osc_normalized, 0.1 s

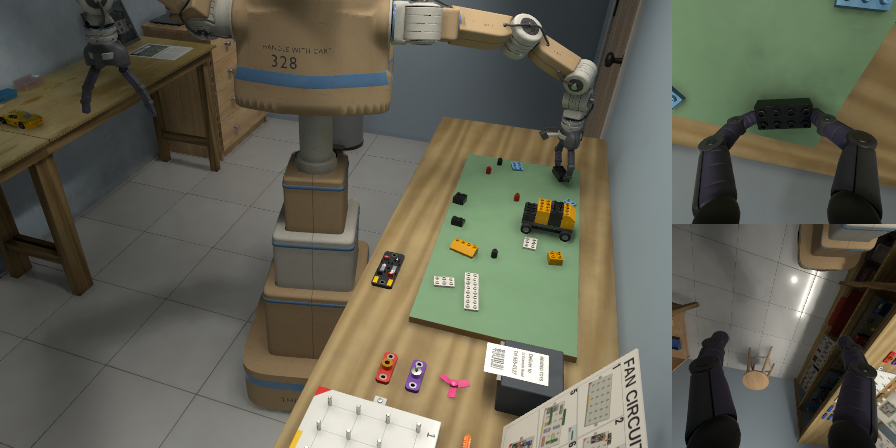R 404 -369 404, 0 0 -100, 0 100 0, 126, tips 0 -74 146, 0 74 147. L -81 745 48, -1 4 -100, -99 -11 0, 57, tips 0 37 146, 0 -36 146. Base. Camera 1495 220 892, -82 -9 -57, -11 99 0

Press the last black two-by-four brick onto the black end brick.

[0.000, 0.000, 0.000, 0.000, 0.000, 0.000, -1.00, 0.000, 0.000, 0.000, 0.000, 0.000, 0.000, 0.035, -0.018, 0.100, -0.006, -0.002, -0.014, 0.34, 0.000, 0.000, 0.000, 0.000, 0.000, 0.000, 0.000, 0.000, 0.000]
